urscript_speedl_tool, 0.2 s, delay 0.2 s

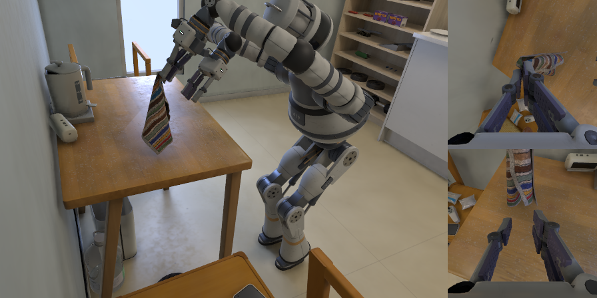R -74 446 1039, -54 67 -51, -69 0 73, 34. L -143 338 934, -55 82 -17, 51 48 71, 2. Camera 1358, 4 53 85, 100 -8 0

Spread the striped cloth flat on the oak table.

speedl(in_tool([0.000, 0.000, 0.000, 0.00, 0.00, 0.00]), a=5) # right
rq_move(182) # right
speedl(in_tool([0.000, 0.000, 0.000, 0.00, 0.00, 0.00]), a=5) # left
rq_move(255) # left
